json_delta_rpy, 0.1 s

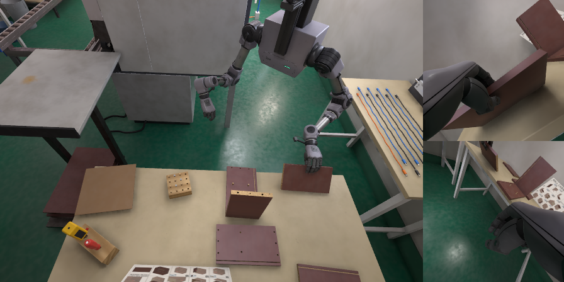R 410 -218 839, 0 0 -100, 37 93 0, 17, tips 16 31 125, 22 62 125, 5 63 125, -11 40 66, -27 38 59. L 370 445 853, 55 35 -76, -64 -41 -66, 11, tips 15 -35 122, 22 -62 125, 5 -61 124, -12 -60 121, -30 -58 109. Base. Camera 1175 399 1855, -48 -38 -79, -65 76 3

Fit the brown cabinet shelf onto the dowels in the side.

{"left": {"position": {"x": 5.6, "y": 3.5, "z": 4.2}, "rotation": {"roll": -2.2, "pitch": 3.4, "yaw": 0.1}, "grip": 0.01}}
